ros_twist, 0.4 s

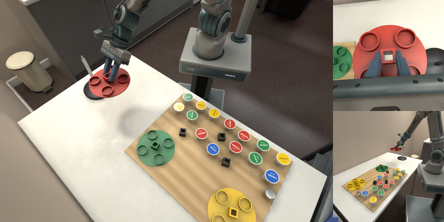R 442 -356 234, 58 -29 -77, -45 -89 0, 27. Base. Camera 862 5 743, -52 -16 -84, -26 97 -3

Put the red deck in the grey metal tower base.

twist: {linear: {x: -0.092, y: -0.147, z: 0.056}, angular: {x: 0.00, y: 0.00, z: 0.00}}
gripper: {position: 0.017}
cmd_vel: {linear: {x: 0.000, y: 0.000}, angular: {z: 0.000}}
